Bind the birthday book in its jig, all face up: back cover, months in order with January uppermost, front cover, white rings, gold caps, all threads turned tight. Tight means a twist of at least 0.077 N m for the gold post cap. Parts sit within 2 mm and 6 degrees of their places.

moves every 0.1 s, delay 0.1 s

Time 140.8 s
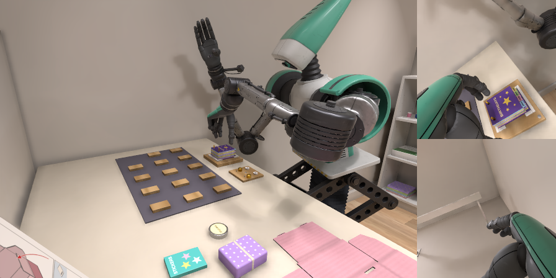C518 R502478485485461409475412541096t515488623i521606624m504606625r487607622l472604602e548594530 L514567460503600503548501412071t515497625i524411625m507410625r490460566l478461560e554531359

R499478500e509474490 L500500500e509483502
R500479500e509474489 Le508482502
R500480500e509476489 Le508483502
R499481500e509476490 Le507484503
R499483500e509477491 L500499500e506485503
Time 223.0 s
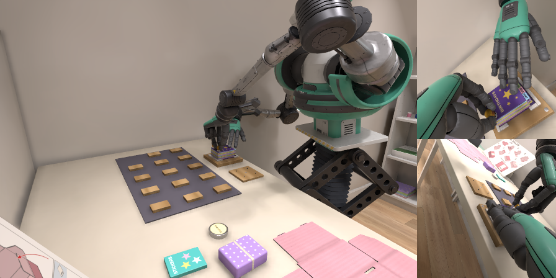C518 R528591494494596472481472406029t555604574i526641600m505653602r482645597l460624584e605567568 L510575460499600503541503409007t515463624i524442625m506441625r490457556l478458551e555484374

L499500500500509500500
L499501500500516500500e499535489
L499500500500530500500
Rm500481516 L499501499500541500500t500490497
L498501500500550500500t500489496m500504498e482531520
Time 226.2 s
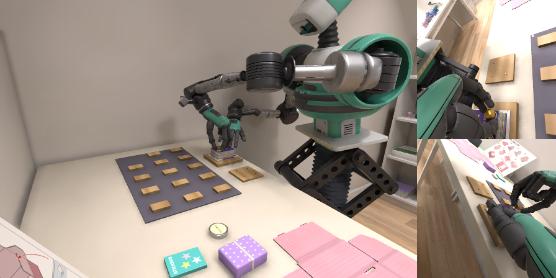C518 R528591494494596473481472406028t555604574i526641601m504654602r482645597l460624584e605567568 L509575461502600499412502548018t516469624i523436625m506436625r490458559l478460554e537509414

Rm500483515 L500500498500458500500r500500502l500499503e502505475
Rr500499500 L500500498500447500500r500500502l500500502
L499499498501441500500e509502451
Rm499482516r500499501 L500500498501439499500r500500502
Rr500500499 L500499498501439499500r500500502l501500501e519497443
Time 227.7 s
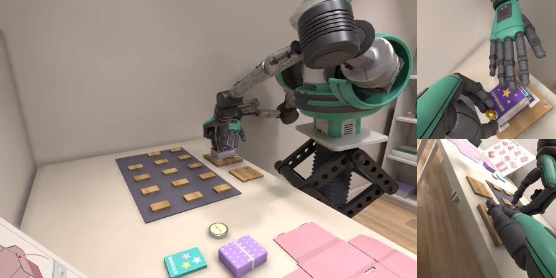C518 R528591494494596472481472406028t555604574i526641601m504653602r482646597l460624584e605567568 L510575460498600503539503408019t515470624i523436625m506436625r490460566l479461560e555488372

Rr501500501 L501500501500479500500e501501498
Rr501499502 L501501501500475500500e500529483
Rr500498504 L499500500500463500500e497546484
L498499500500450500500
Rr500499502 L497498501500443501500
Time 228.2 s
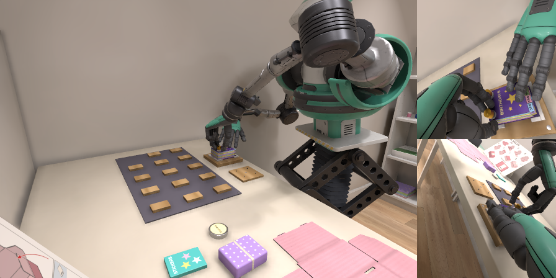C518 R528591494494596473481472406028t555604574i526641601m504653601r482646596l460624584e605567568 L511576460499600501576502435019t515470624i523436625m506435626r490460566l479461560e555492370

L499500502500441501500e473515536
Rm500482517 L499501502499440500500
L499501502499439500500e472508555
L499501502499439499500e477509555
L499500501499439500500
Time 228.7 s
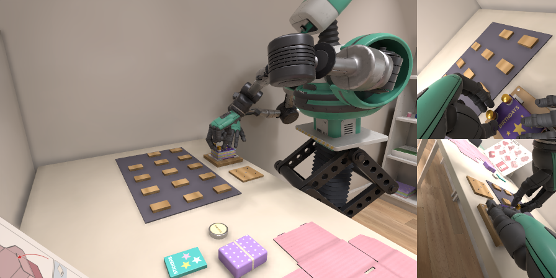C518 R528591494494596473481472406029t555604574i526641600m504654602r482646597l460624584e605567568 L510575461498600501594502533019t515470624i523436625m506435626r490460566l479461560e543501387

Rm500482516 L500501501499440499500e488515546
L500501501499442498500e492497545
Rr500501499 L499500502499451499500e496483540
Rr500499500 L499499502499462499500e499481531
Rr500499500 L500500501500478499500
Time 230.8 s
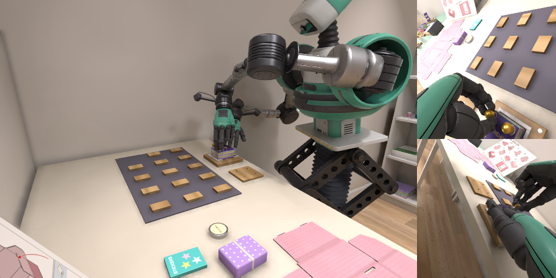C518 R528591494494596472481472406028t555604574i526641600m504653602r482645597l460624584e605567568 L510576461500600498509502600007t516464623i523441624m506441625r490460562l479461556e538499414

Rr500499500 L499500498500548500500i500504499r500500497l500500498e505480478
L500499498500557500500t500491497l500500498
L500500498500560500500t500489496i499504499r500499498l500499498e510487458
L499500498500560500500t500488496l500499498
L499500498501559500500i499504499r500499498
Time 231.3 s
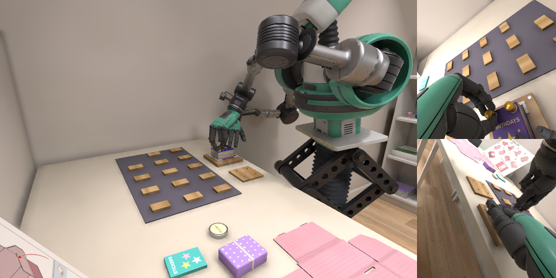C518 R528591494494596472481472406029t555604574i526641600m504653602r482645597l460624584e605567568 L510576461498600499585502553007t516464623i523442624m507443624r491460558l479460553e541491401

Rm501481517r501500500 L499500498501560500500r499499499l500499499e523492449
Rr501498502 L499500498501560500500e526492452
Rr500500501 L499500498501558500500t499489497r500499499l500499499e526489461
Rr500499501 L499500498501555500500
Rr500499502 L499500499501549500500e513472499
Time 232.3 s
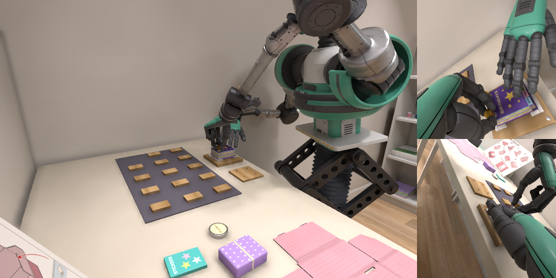C518 R528591494494596472481472406029t555604574i526641600m504653602r482645597l460624584e605567568 L511576460499600503556503417006t516463624i523442625m506442624r490457556l478458551e555474382

L497500501500510500500e499533470
Rm501481517 L498500499500511500500
Rm501480517 L499500498500512500500t499491497i500503499
L499500499500512500500t499491497i500505498m500504499e501533479
Ri500500499m500482516 L499500500500512500500
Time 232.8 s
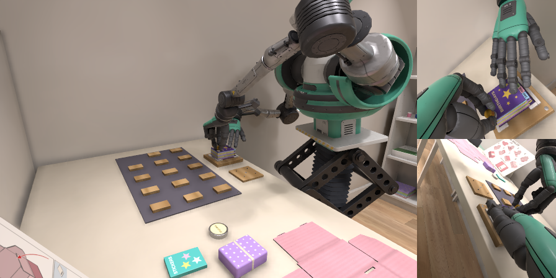C518 R528591494494596472481472406029t555604574i526641600m504653602r482645597l460624584e605567568 L510576460499600502539503408006t516463624i523442625m506442625r490457556l478458551e555484374

L499500500500519500500t499493497i499504498e501542484
Ri500500499 L499499500500531500500m500504498e498557490
Ri501504495r501500501 L499500499500541500500t499490497i499504499m500504498
L498500499500549500500
Rm501481516 L498499501500556500500i499506498m500505498
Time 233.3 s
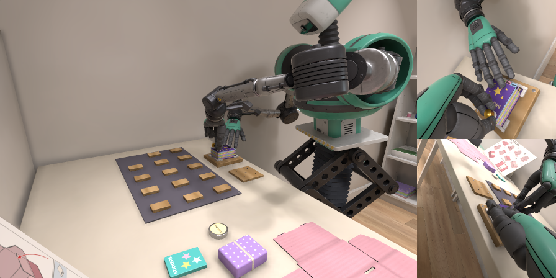C518 R528591494494596473481472406028t555604574i526639602m504654602r482646597l460624584e605567568 L510576460500600502490502401006t515463623i524442625m506442625r490457556l478458551e554507369

L498500502501560500500
Ri500503496 L498500502500561500500e473507554
L499499502499561501500
Rr500499500 L499499502499561501500e481492557
L499500502499560501500
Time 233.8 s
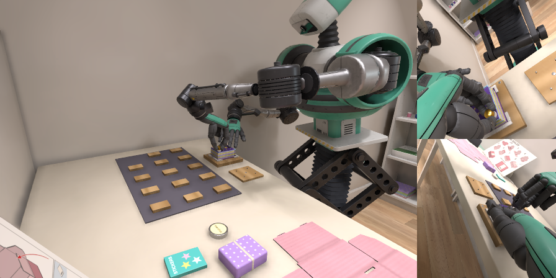C518 R528591494494596472481472406028t555604574i526640601m505653602r483645597l460624584e605567568 L509576460502600502409503460006t515464624i524443624m506442625r490457556l478458551e541515392

Rm500481517 L499500501499560501500e491489549
Rr499501498 L500499501498552501500
Rr499501498 L499499501498541501500
Rr499501497 L499500501498525501500
Rr499501497
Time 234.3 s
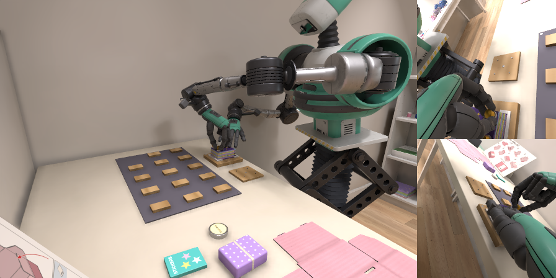C518 R528591494493596472481472406028t555604574i526640601m504653602r482644598l460624584e605567568 L509576461503600500411503545006t515464624i524443624m506442625r490457556l478458551e537511412

Rm501482516r500501496
Rr500502495
Rr500502496
Rr500499501 Lt500494498i499503499m500502499
Rr500499503 Lt500499500i500501500m500501500
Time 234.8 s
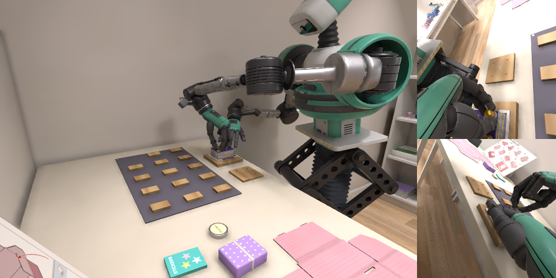C518 R528591494494596472481472406028t555604574i526641601m505654602r482647594l460624584e605567568 L509576461503600500413503549006t515464624i524443624m506442625r490457556l478458551e537511414

Rr500498504 Lt500501500i500499500m500499500
Rr500499502 Lt500502500i500499500m500498500
Rr500499501 Lt500502500i500498500m500498500
Lt500502500i500497500m500497500
Rm500481517 Lt500503500i500497500m500497500
Lm500497500r500501501l500501501
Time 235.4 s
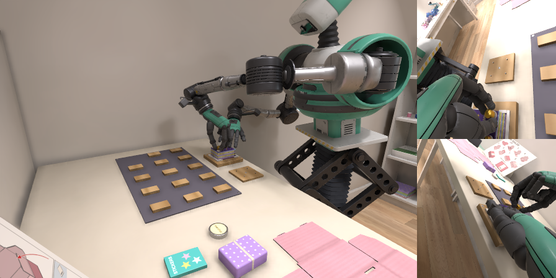C518 R528591494494596473481472406028t555604574i526641601m504653602r482645597l460624584e605567568 L509576461502600499413502549012t516467624i524440625m506439625r490457556l478458551e537511414

Lt500502500r500501502
Lt500502500i500499500r500502506l501502505
L500500500500495500500m500499500r500501504l501501503
L500499499500482500500i500499501r500501506l501502504e500500492
L499499499500467500500r500501505l501501503
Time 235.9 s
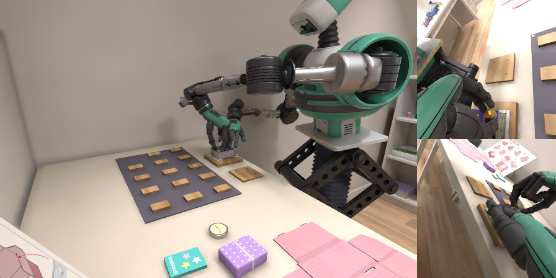C518 R528591494494596473481472406028t555604574i526641601m504654602r482645597l460624584e605567568 L509576461502600499412502547018t515470624i524437625m506436625r490459560l478460555e537511414

L499499498501452500500e503504469
L500499498501444500500r500500502l500500502
Rr501499501 L500499498501440500500e511503447
L501500498501440499500
L501500498501440499500l500499501e521498443
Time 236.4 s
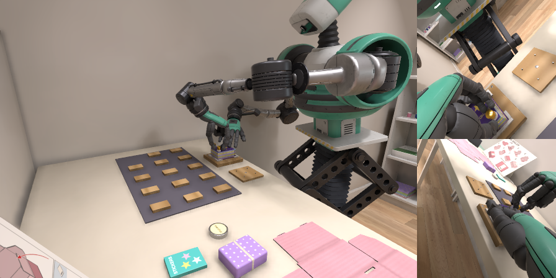C518 R528591494494596473481472406028t555604574i526641601m504654602r482645597l460624584e605567568 L509575461501600501406501466019t515470624i524436626m506436625r490460566l478461559e540513397

Rm501481518r500499502 L501500499501440499500
L501499499501439500500e528488450
L501500499501443500500l501500500
Rm500479518r500499500 L501499500501451500500e521475472
Rm500478518 L501500501501457500500e514465486
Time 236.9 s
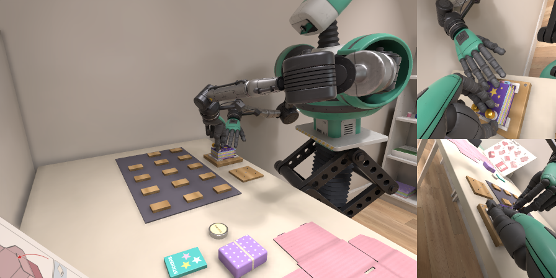C518 R528591494494596472481472406029t555604574i526641601m505654602r483645598l460624584e605567568 L510575460500600502483502401019t515470624i524436626m506436625r490460566l478461560e552508371

L500500501500462500500
Rm501482516r500500501 L500501500500466500500
Rm501481516r500501500 L501501500500470500500e503478503
Rm501481516 L501500501500472500500e503500496
Rr500498502 L500500501500471499500e502524490
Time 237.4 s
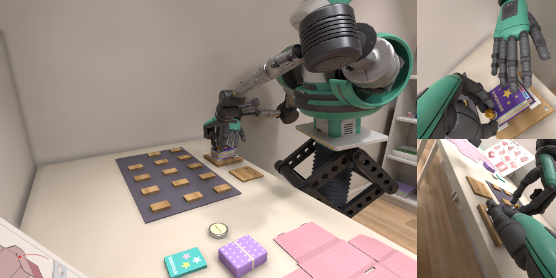C518 R528591494494596472481472406028t555604574i526641600m504653602r483646597l460624584e605567568 L510575460499600502547502412019t515470624i524436626m506436625r490460566l479461559e556492369

Rr500496503 L499500500500463500500
Rr500496504 L498500500500455500500
Rr500501498 L498499502500449501500
Rr499502497 L499500502500444501500
Rr499502496 L499500502499441501500e470513545
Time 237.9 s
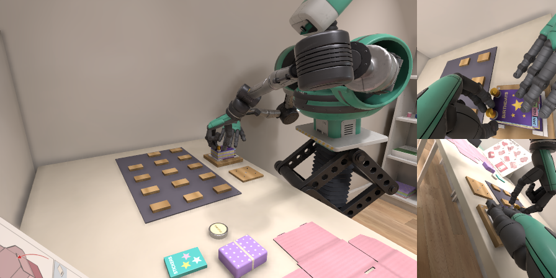C518 R528590494493596472481471406028t555604574i526641600m504652603r483643600l460624584e605567568 L510575460499600502593502462019t515470624i524436626m506436625r490460566l479461559e553503370

Rr500501497 L499500502499439500500
Rm501482516r500501496 L499501502499439499500e475514554
L500502502499439499500e480507554
Rm501482516r500499498 L499501501499440499500e485498553
Rm501482516r500499500 L500501501499440499500e489484551
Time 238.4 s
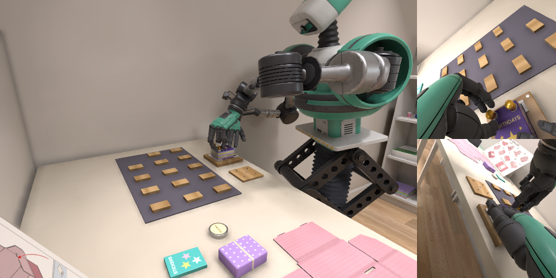C518 R528591494494596472481472406028t555604574i527641600m504653602r482645596l460624584e605567568 L510575461498600500578501563019t515470624i524436626m506436625r490460566l479461559e540509394

Rr500501501 L500500501499446499500e494476545
L499499501499457499500e498476535
Rr500500501 L499499501499472499500e500484523
Rr500499501 L500500500500487499500
Rm501481517
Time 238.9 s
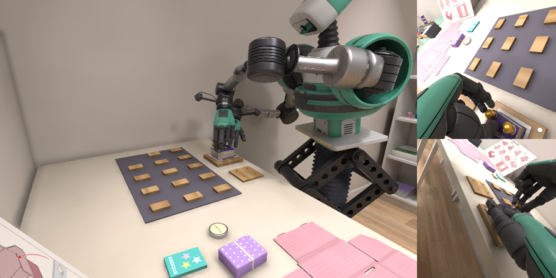C518 R528591494494596473481472406029t555604574i527641600m505654601r482646596l460624584e605567568 L510576461499600498505502600019t515470624i524436626m506436625r490460566l479461559e538500413

Rr500499501
Rr500499502 L499500500
Lt500499500i500503500m500501500
Lt500496500i500506500m500505500
Rr500499501 Li500506499
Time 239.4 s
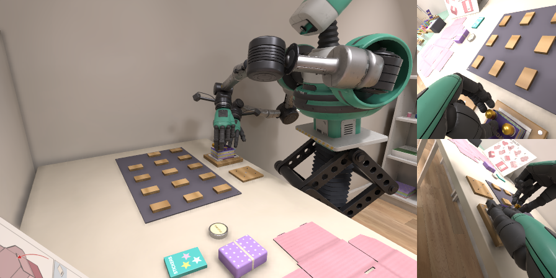C518 R528591494494596473481472406029t555604574i527641600m505654602r482645597l460624584e605567568 L510576461500600498503502600019t515470624i524437626m506436625r490460566l479461559e538500414

Rm500481517 Lt500496500m500505500
Rr499500500 Lt499496500i500501500m500503500
Rr500499501 Lt500499499i499502499m500501499
Lt500495498i499505499m500502499r500500498l500500498
Lt501492497i499506498m500503498r500500497
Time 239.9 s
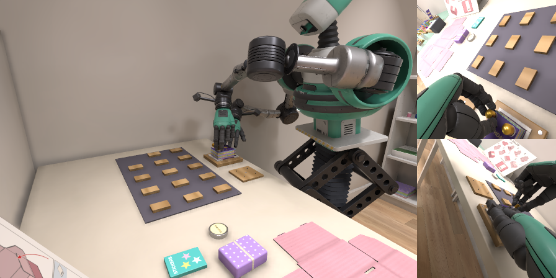C518 R528591494494596473481472406029t555604574i527641600m504654602r482645597l460624584e605567568 L510576461500600498503502600009t515466624i524441625m506441625r490460566l479461559e538500414

L500500500500501500500r500500497l501500497
L500500500500511500500i499506498m500504498r500500497
L499499500500524500500m500503499r500500497l501499498
L499500500500539500500r500500497l500500498e504481484
L500500499500551500500t501492498r500500497l500500498
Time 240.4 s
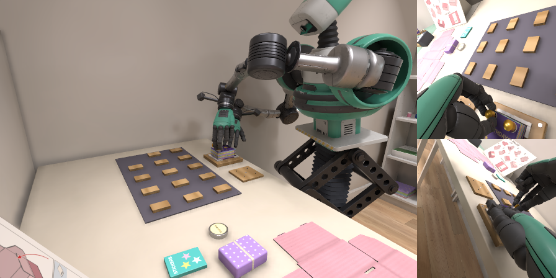C518 R528591494494596472481472406029t555604574i527641600m504654602r482645597l460624584e605567568 L510576461499600498525502597007t516465624i524443625m506442625r490460561l479460555e538499412

L500500498500558500500t501490497m499504498l500500498
Rm501481517 L500500498500560500500t501489497i498506498m499504498r500499497l500499498e511489455
L500500499500560500500t500488496l500499498
L500500498500560500500i498507498
L500500498501560500500r500499499l500499499e525490449
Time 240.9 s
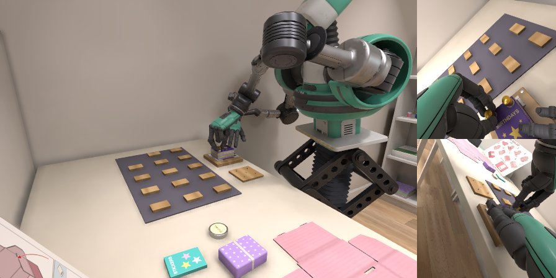C518 R528591494494596472481472406029t555604574i527641600m504654602r482645597l460624584e605567568 L510576461498600499596502527006t516464623i523443625m505444624r490459557l478459552e543491394

L499500498501559500500i499508497
Ri500500499 L499500498501557500500e524488468
L499501498501555500500t499489497r499498499
Ri500500499 L499500499501544500500e510471505
Ri500504495m500481517 L498499499501527500500
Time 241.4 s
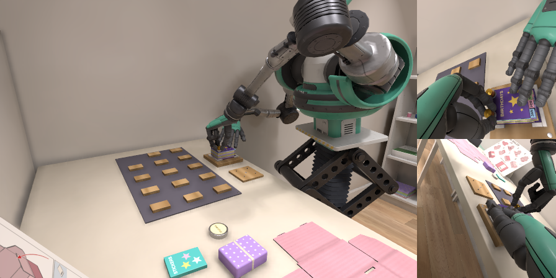C518 R528591494494596473481472406028t555604574i526639602m505653602r482645597l460624584e605567568 L511576460498600501573502432005t516463623i524443625m505443624r490457556l478458551e554484375

L498500500501515500500
L499500499500511499500e500478521
L498500499500510499500e499482521
Rr500499501 L497500501500510501500
L498500501500510501500
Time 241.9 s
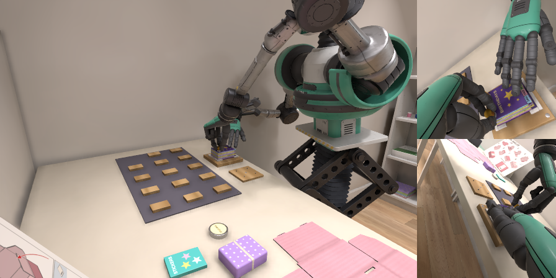C518 R528591494494596472481472406028t555604574i526640601m504653602r482645597l460624584e605567568 L510576460499600502552502415005t516463624i524444625m505443624r489457556l478458551e555472385

L498499499500511500500
L499499499500512500500e501542470
L499500500500512500500
L499500500500511500500
L499499500500519500500e500537487
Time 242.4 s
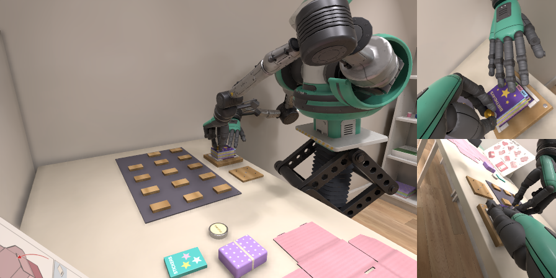C518 R528591494494596472481472406028t555604574i526640601m504653602r482645597l460624584e605567568 L510576460499600502534502406005t515463624i524444625m505443624r489457556l478458551e555488372

L499500499500532500500
L498500499501542500500
L498500500500551500500e481530523
L498500501500557500500
L498499502500560500500e473513547
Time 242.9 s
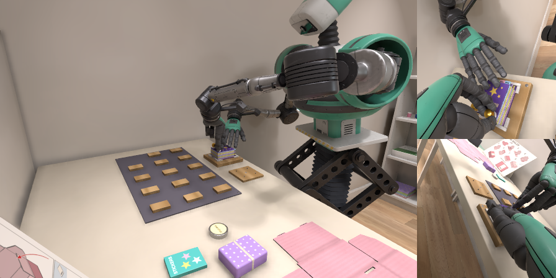C518 R528591494494596473481472406028t555604574i526640601m504653602r482645597l460624584e605567568 L510576460500600502468502405005t515463624i524444625m505442624r489457556l478458551e551507373

L499500502500560500500
Rm500480517 L499500502500561501500e477502557
L499500502499561501500
L499499502498561501500e488495555
Rm500481516 L500500502498559501500
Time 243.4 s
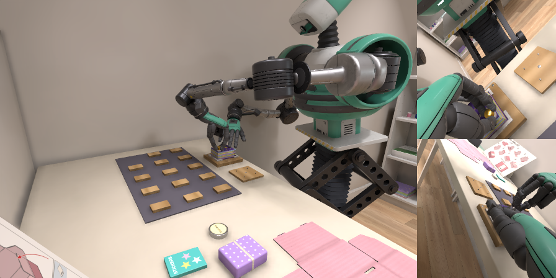C518 R528591494494596472481472406028t555604574i526641601m504653602r482645598l460624584e605567568 L509576461502600502402503482005t515463624i524444625m505443624r489457556l478458551e539512398

L499499501498551501500e496492536
L499500501498540501500
L499499500499524501500
hold
L499500500t499490496i498508497m501504499
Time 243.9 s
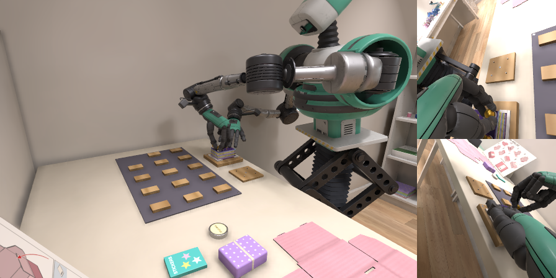C518 R528591494494596472481472406028t555604574i526641601m505653602r482645598l460624584e605567568 L510576461503600501413502549005t516463624i524444625m505443624r489457556l478458551e537510414

Rm500482516
L499499500499500501500
Lt500495498i499504499m500502499
Lt501500500i500499500m499500499
Rm500482516 Lt501500500m499499499
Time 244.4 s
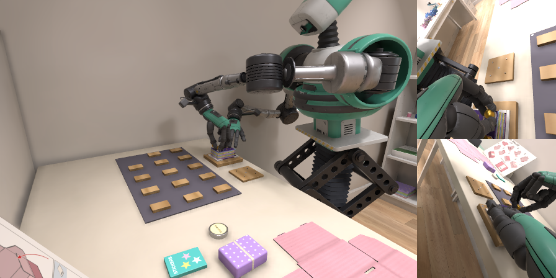C518 R528591494494596472481472406028t555604574i526641601m504653602r482645598l460624584e605567568 L509576461502600499413502549006t515464624i524444625m506442625r489457556l478458551e537510414

Rr500500501 Lt500501500i500498500m500499500
Lt500502500i500498500m500498500
Lt500503500i500497500m500497500
Rr500500499 Lt500503500i500496500m500496500
Rr500499500 Li500496500r500501501l500500501
